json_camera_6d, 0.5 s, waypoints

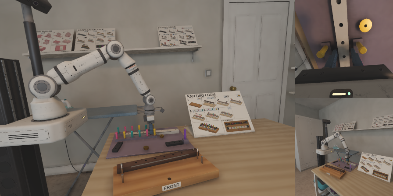R 25 231 935, 7 99 15, 6 15 -99, 38. Base. Camera 406, -6 -99 -15
{"arm": {"position": [0.025, 0.231, 0.935], "rotation": [0.996, -0.073, 0.046, 0.057, 0.148, -0.987], "gripper": 0.038}, "base": [0.000, 0.000, 0.000]}

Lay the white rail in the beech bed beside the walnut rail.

{"arm": {"position": [0.026, 0.231, 0.935], "rotation": [0.996, -0.073, 0.046, 0.057, 0.148, -0.987], "gripper": 0.000}, "base": [0.000, 0.000, 0.000]}
